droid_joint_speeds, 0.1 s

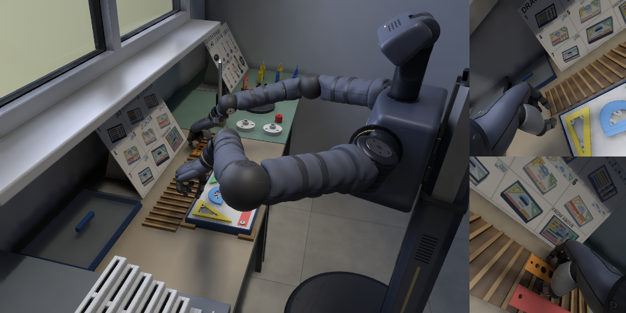R joints 81 17 -96 56 65 -44 36, 735 -88 21, 2 0 -100, 97 25 2, 30, tips 15 16 124, 15 78 126, 6 44 74, -10 40 66, -22 39 60. L joints 108 61 -118 121 53 -71 88, 521 279 111, 0 0 -100, -95 -32 0, 9, tips 15 -30 125, 15 -65 125, 7 -43 74, -10 -40 66, -21 -39 60. Torso joints 555. Base. Camera -28 1054 816, 40 -75 -52, -87 -49 3

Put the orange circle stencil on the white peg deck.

[-0.01, 0.00, 0.00, -0.02, 0.01, 0.01, -0.02, 0.68, 0.000, 0.000, 0.000, 0.000, 0.000, 0.000, 0.000, 0.000, 0.000, 0.000, 0.000, 0.000, 0.000, 0.000, 0.000, 0.00, 0.00, 0.00, 0.00, 0.00, 0.00, 0.00, 0.90, 0.000, 0.000, 0.000, 0.000, 0.000, 0.000, 0.000, 0.000, 0.000, 0.000, 0.000, 0.000, 0.000, 0.000, 0.000, 0.000, 0.000, 0.000, 0.00]
